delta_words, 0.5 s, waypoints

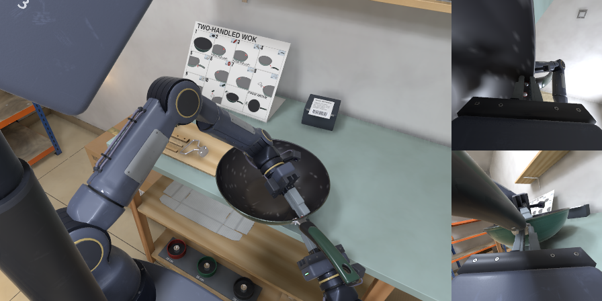R 203 680 468, -35 -28 90, 90 15 40, 7. L 200 662 498, 49 35 -80, 15 -94 -31, 11. Base. Camera 746, 0 67 74, 100 0 0

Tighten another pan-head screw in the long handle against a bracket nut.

R up 1 tipaway 0 close 3 L right 1 down 1 near 2 tipaway 0 close 1 B500500500
